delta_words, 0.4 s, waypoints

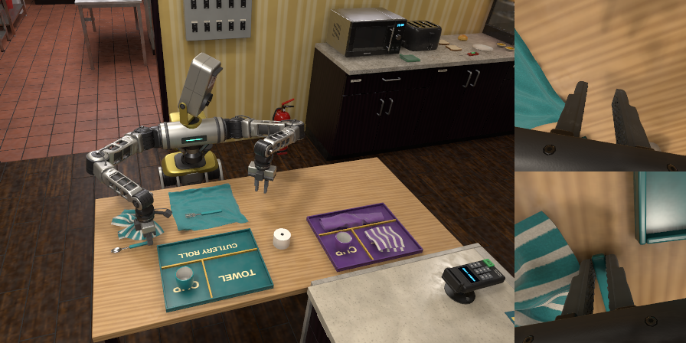R -376 1163 1126, 0 100 0, 39 0 -92, 14. L 62 1072 1359, 1 100 0, 95 0 -31, 28. Base. Camera 1178, 2 58 81, 100 -4 0

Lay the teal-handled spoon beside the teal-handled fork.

R up 3 close 6 L right 1 tipaway 0 open 1
